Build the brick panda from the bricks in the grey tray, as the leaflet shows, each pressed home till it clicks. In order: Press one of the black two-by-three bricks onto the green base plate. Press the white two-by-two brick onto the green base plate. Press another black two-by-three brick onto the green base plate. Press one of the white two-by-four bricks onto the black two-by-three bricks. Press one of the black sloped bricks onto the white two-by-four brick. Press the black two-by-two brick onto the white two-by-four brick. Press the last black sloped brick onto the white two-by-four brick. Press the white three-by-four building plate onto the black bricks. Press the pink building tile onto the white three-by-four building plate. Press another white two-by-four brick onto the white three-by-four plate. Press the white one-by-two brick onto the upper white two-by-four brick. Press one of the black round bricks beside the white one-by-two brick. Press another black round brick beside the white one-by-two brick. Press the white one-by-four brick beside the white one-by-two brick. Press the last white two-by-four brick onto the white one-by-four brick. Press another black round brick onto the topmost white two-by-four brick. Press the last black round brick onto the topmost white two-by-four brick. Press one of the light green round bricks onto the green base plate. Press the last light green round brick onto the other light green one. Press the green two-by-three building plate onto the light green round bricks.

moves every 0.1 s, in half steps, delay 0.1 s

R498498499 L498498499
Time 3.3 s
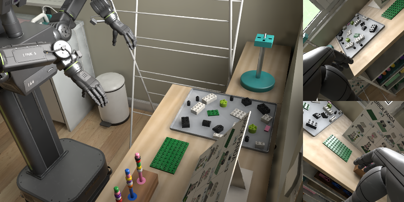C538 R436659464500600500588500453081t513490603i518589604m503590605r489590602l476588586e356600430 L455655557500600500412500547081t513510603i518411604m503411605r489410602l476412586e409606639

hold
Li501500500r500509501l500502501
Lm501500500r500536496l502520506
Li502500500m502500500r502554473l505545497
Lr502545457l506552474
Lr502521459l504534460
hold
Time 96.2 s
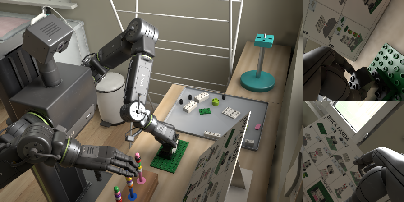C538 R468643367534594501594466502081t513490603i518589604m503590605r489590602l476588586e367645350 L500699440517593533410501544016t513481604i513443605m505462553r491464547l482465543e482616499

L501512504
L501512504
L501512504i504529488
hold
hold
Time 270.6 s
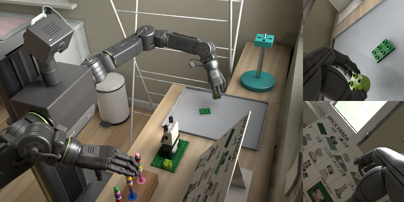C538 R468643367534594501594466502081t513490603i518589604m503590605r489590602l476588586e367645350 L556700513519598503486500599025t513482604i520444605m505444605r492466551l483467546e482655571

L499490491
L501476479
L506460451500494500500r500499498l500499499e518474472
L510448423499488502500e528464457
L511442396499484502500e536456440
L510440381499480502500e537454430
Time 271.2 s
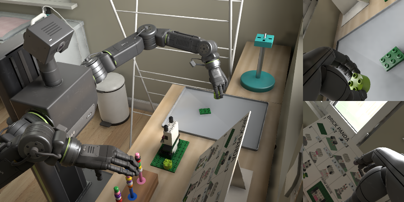C538 R468643367534594501594466502081t513490603i518589604m503590605r489590602l476588586e367645350 L557695506518598504483500599025t513482604i520444605m505444605r492466548l482466544e484651567

L505442375498480499500e535452425
L500442371498478499500r499499499l500499499
L492446372498480499500t501482496i499509498m500509497
L482448371500480500500t501481495i499509497
L470450373498480499500r500499500e513446415
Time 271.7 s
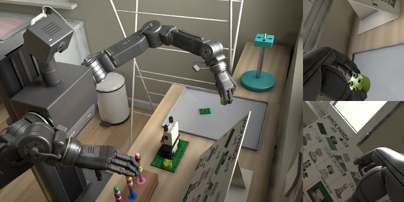C538 R468643367534594501594466502081t513490603i518589604m503590605r489590602l476588586e367645350 L558683480516598506468500595025t513482604i520444605m506444605r492465547l482465543e491641551

L457452375498478499500
L442456380497478501500
L428462386499478502500
L414468396499480502500e484442431
L401476406497480501500e475438438
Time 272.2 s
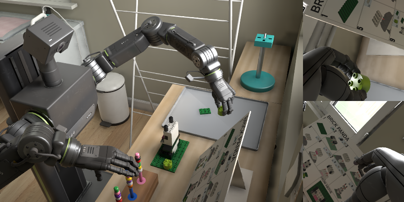C538 R468643367534594501594466502081t513490603i518589604m503590605r489590602l476588586e367645350 L550674456515599508455500589025t513482604i520444605m506444606r492464547l482465543e492629534

L389486417497480501500e468438445
L381498429497478501500e465442448
L378510438499478502500e462444446
L374524448499478502500e460448446
L377542457499480502500e461456442
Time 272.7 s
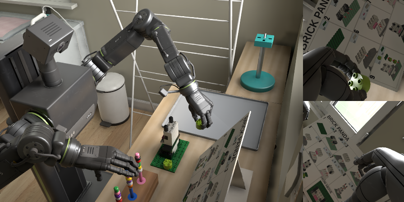C538 R468643367534594501594466502081t513490603i518589604m503590605r489590602l476588586e367645350 L526671435513599510441500581025t513482604i520444605m506444606r492464547l482465543e486616522

L383560466497480503500e464466439
L401582474497480503500e476484435
L420598481499480504500e505516438
L447600488499484502500e534548450
L468592493499488502500e549566468
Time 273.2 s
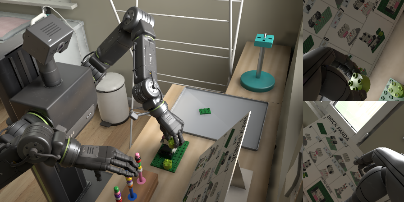C538 R467643367534594501594466502081t513490603i518589604m503590605r489590602l476588586e367645350 L502685427510599511429500571025t513482604i520444605m506444606r492464547l482465543e479610509

L485570499e546562482
L493550502e535550491
L497528503
L499518504
L499508502
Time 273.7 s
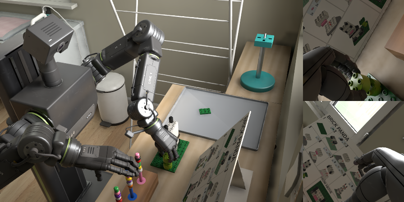C538 R468643367534594501594466502081t513490603i518589604m503590605r489590602l476588586e367645350 L498700426509599511426499567025t513482604i520444605m506444606r492464547l482465543e487621504

L499504502
hold
Lt503481495
hold
hold
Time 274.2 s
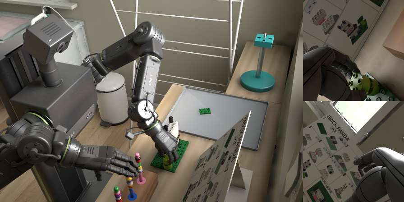C538 R468643367534594501594466502081t513490603i518589604m503590605r489590602l476588586e367645350 L498701426509599511426499567025t513482604i520444605m506444606r492464547l482465543e488622504

hold
hold
L501500504
hold
hold
hold
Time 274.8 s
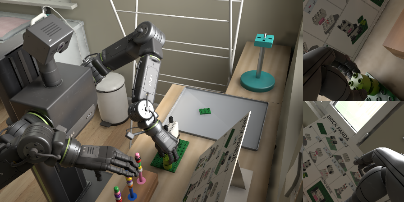C538 R468643367534594501594466502081t513490603i518589604m503590605r489590602l476588586e367645350 L499701426509599511426499567025t514482604i520444605m506444606r492464547l482465543e488622504

hold
L499500504501500498500t500481495
L499502504503502497500
L497504503
L497504501
L499506502
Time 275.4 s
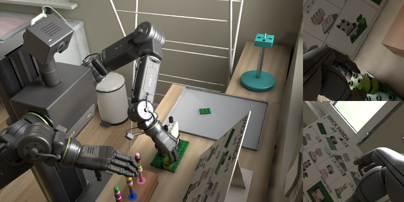C538 R468643367534594501594466502081t513490603i518589604m503590605r489590602l476588586e367645350 L498702427510599513426499568025t513482604i520444605m506444606r492464547l482465543e488622504

L499506502e511516500
L499508502e514522503
L499508504e516524503
Le510518501
hold
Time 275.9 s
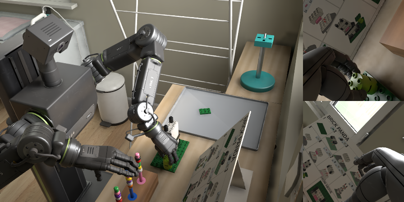C538 R468643367534594501594466502081t513490603i518589604m503590605r489590602l476588586e367645350 L498703427510599513426499568025t513482604i520444605m506444606r492464547l482465543e490625504

hold
hold
L501508504t502477493i498511497m499512496
L501510504t504466486i497517494m499517492
L501514504t505461482i497520493m498520491
L501518504i497521492
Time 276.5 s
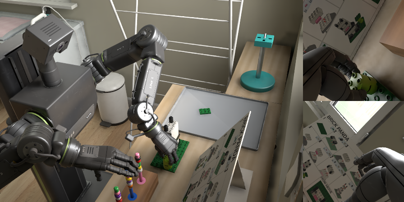C538 R467643367534594501594466502081t513490603i518589604m503590605r489590602l476588586e367645350 L498703427511599512426499568024t513481604i520444605m506445605r492464547l482465543e490626504

hold
Lt504462482
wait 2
L501506503t501479494i498512497m504509497
L501502503t501500500i500501500m500501500
Lt500501500i500499500m500499500
L501502503t500501500i500498500
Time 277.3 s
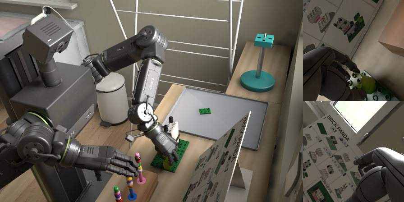C538 R468643367534594501594466502081t513490603i518589604m503590605r489590602l476588586e367645350 L498704427510599513427499568024t513482604i520443605m499447605r492464547l482465543e491626504

Lt500501500i500498500m499498500
L499496504i500497500m499496500
L499486504t500506500i500492500m501489500r500501504l500502502
L499474504t499507500i500491500m503488500r500501503l500501504
L499458502t499505500i500494500m505490500r500502506
